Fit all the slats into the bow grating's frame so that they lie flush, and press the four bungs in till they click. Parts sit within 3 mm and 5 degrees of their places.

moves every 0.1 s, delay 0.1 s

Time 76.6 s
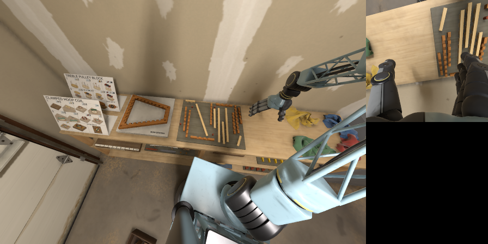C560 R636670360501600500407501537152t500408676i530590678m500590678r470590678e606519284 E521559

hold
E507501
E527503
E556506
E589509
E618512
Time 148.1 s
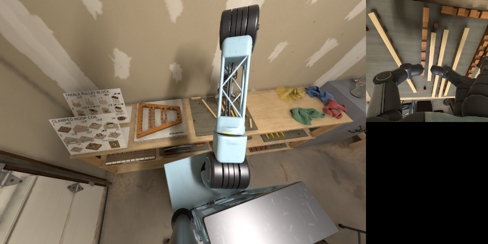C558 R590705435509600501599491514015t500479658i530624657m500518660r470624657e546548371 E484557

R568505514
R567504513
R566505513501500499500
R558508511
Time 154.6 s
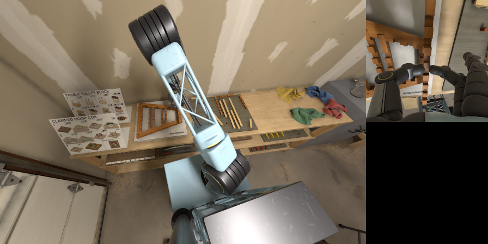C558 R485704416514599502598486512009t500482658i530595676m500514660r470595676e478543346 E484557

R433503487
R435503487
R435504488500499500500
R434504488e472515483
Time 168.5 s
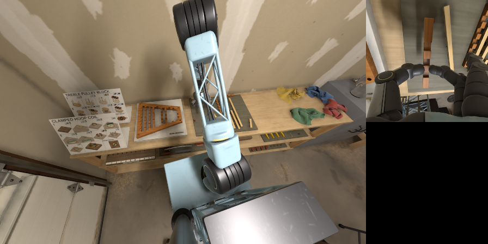C558 R534703419514599502598486513009t500482658i530600674m500514660r470595676e504539357 E484557

R434504484500500499500e460502481
R435504484
R435504483
R435505483
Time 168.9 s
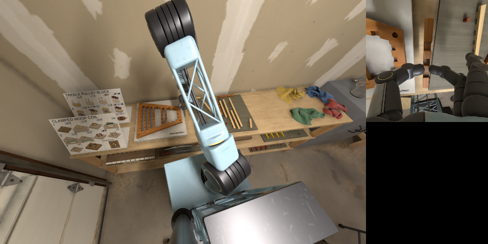C558 R503705412515599502598485513008t500482658i530600675m500514660r470595676e483541346 E484557

R437504484500501500500
R441505485
R451508487500500500500
R465512491
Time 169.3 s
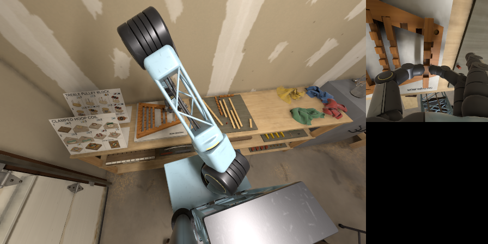C558 R480707406515599502598484512008t500482658i530600675m500514660r470595676e471543340 E484557

R482514496
R494513498
R500508499
R500503500
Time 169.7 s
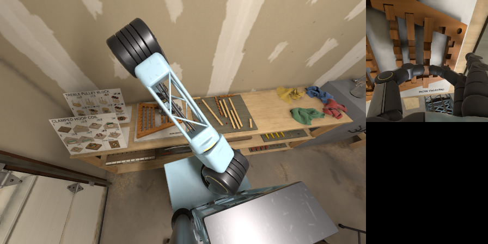C558 R471712404516599502598484512008t500482658i530600675m500514660r470595676e465548338 E484557

R500500500500500500500
hold
R501500500
hold
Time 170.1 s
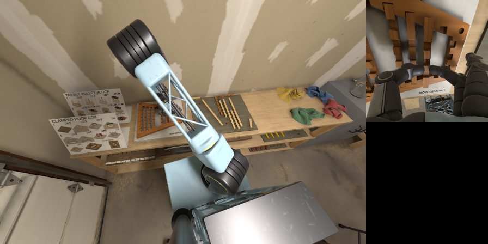C558 R470713404516599502598484512008t500482658i530600675m500514660r470595676e464549339 E484557

hold
hold
R501500500500500499500
R502502500501500498500
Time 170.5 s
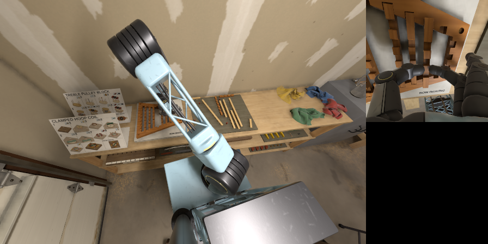C558 R471713404516599502598484512008t500482658i530600675m500514660r470595676e464549339 E484557

R501504500502500498500
R500504500
R501504500500500499500
R501504500
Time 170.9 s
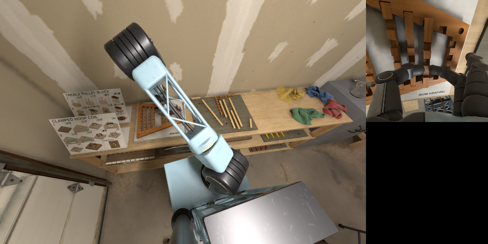C558 R471714404518598504598482512008t500482658i530600675m500514660r470595676e462550338 E484557

R499503500
R498501500
R499502500
R500503500500500501500
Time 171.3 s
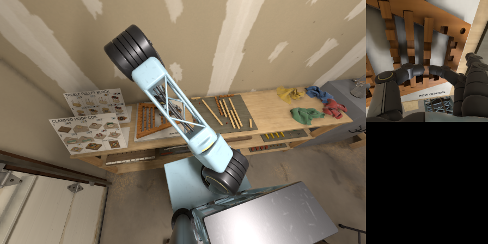C558 R471716404518598503597481512008t500482658i530600675m500514660r470595676e461551338 E484557

R501504500500500502500
R502504500500500502500
R502505500500500502500
R502505500
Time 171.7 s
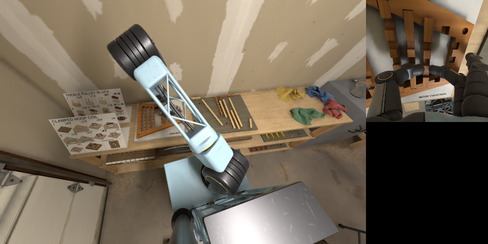C558 R471717404516599503598483512009t500482658i530600675m500514660r470595676e462551340 E484557

R502503500500500501500
hold
R501501500
R501501500
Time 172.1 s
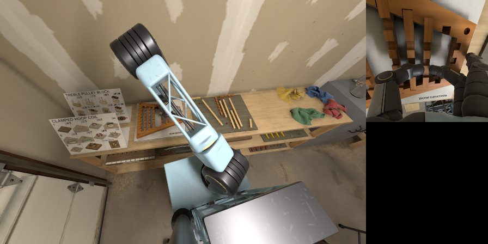C558 R471718404515599503598485512009t500482658i530600675m500514660r470595676e464552341 E484557

hold
R500500500
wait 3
Rt500503499i500499500m500495498
Rt500501500i500499500m500499500
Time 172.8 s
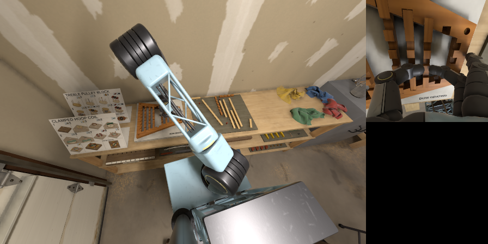C558 R471718404515599503598485512009t500482658i530600675m500514660r470595676e464552341 E484557

Rt500499500i500501500m500501500
Ri500501500
Rt500498500m500502500
Rt500498500m500502500
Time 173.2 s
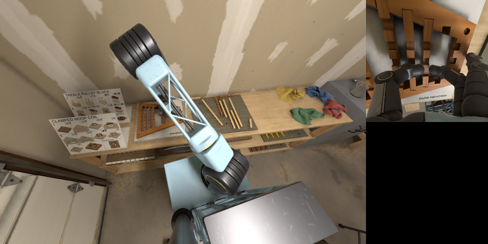C558 R471718404515599503598485512011t500481658i530600675m500515661r470595676e464552341 E484557

Rt500496500m500503500
Rt500496500
hold
Rt500497501
R501497500
R501491500
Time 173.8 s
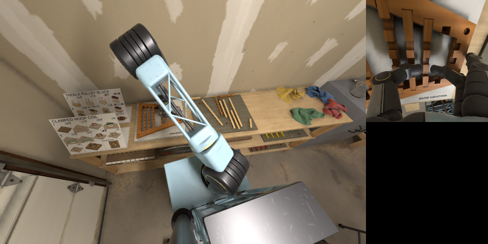C558 R471718404515599503598485512016t500478657i530600675m500518661r470595676e464552341 E484557

R506483502t500500501i500506497m500501500r500507497
R517475506t500502500i500513492r500516492
R532474511i500513492r500517491
R548482518i500516488r500516490
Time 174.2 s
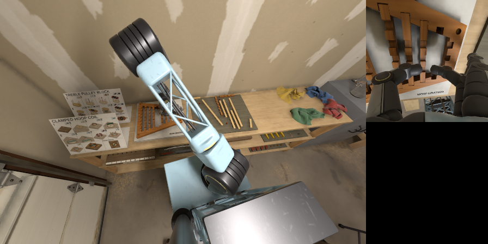C558 R474712405515599504598485512018t500477658i530606672m500518661r470601673e467547339 E484557

R560491521499501500500i500513490r500514489
R565495523i500510491r500512490
R565495523
R565495523500500499500i500503497r500505496
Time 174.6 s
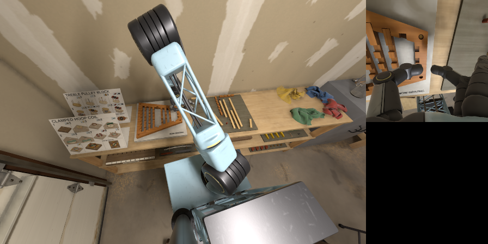C558 R497707412515599503598485511016t500479658i530622660m500518661r470620661e480542346 E484557

R564496524i500503497
R565497524i500503497
R565499523i500503497m500500499
R565500522500500499500i500503497
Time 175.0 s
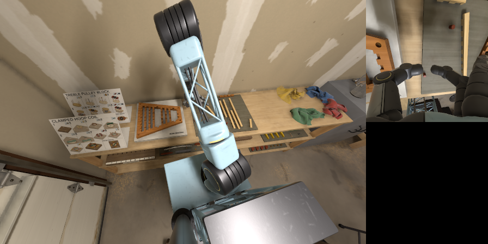C558 R524705422516599502598484512016t500479658i530619662m500518661r470625657e496542356 E484557

R565502523i500503497
R565504523i500503497
R565505523e542512522
R564506522500501499500e542514520
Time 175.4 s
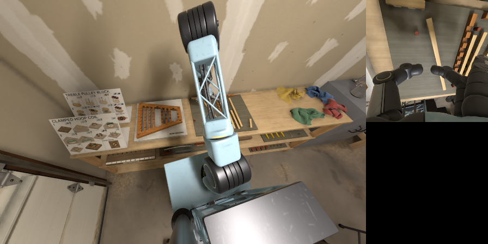C558 R551706431516599502598484512016t500479658i530616664m500518660r470625657e512546366 E484557

R561508521e539516519
R552511519i500506495
R540516514
R525522508
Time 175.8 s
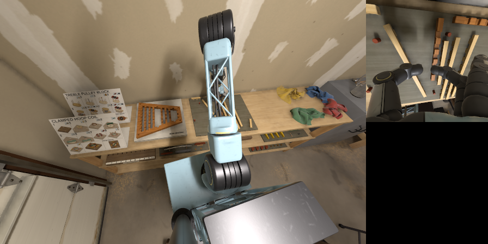C558 R578710440517599501598483511016t500479658i530617664m500518660r470625657e531555375 E484557

R512524504i500505496
R504521501i500505496
R500514501i500505496
R500507500i500504496
